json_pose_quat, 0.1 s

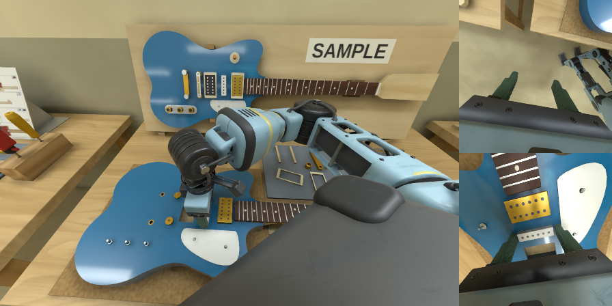R 380 -90 902, -1 -1 -100, -82 57 0, 76. L 354 400 1031, 0 0 -100, -59 -81 0, 70. Base. Head -32 45. Camera 187 -43 1302, 60 -37 -71, -53 -85 0
{"right": {"position": [0.380, -0.090, 0.902], "rotation": [0.004, 0.462, -0.887, 0.001], "gripper": 0.076}, "left": {"position": [0.354, 0.400, 1.031], "rotation": [0.002, -0.950, 0.312, 0.002], "gripper": 0.070}, "base": [0.000, 0.000, 0.000], "head": [-0.557, 0.785]}

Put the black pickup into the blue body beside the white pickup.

{"right": {"position": [0.380, -0.093, 0.925]}, "left": {"position": [0.355, 0.400, 1.031], "gripper": 0.069}, "head": [-0.555, 0.785]}
